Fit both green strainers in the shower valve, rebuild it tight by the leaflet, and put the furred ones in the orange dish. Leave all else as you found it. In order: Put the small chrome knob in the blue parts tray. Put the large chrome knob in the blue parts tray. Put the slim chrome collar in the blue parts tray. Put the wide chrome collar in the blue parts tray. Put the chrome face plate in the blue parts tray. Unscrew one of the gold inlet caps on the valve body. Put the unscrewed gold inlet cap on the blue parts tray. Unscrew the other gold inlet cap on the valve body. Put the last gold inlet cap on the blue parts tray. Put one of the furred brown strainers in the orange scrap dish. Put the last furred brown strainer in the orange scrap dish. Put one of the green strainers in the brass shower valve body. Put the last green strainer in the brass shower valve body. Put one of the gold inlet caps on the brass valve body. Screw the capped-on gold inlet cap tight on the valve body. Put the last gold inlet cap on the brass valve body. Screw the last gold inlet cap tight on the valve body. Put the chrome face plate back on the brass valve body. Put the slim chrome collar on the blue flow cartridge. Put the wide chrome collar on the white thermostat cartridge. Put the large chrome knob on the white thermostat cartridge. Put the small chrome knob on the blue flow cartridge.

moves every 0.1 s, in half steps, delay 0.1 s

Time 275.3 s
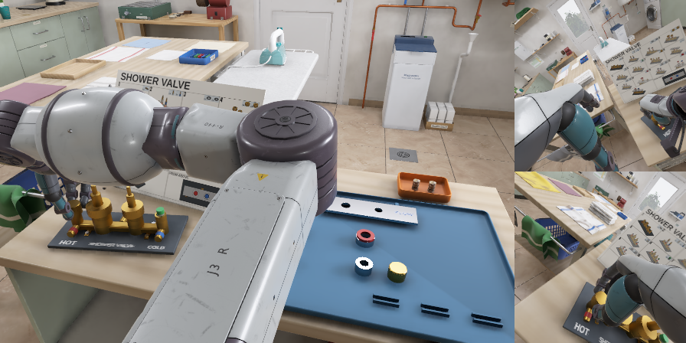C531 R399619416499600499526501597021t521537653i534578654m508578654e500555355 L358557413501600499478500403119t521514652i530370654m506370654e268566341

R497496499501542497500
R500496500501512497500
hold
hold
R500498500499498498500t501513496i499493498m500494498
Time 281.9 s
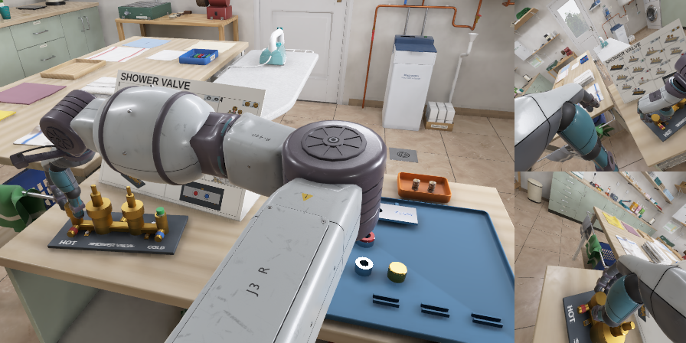C531 R399619416500600499438500578025t521535653i534581654m509580654e520559347 L358557413501600500478500403119t521514652i530370654m506370654e268566341

R497500499502574499500t503527491i498486496m499487495
R497498499502588499500m499488495e446476523
R497498499501598497500i498486496m500488495e421462529
R496498500501604497500t504526491
R496498500501606497500e396476534
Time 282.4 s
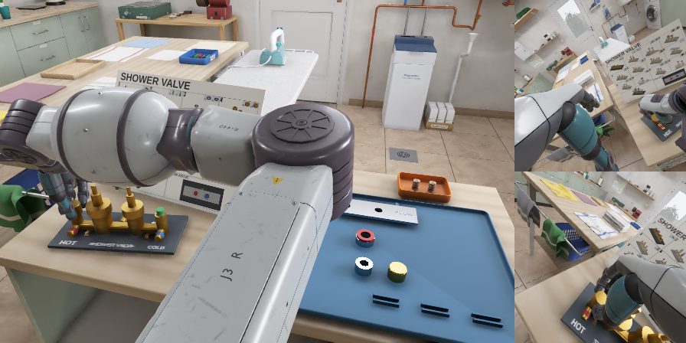C531 R399619416499600499507501600022t521537652i534580654m509578653e505555353 L358557413501600499478500403119t521514652i530370654m506370654e268567341

R496496500501584497500
R497496499502542496500
R498496501501512497500
hold
Rt504523492i498487496m499490496
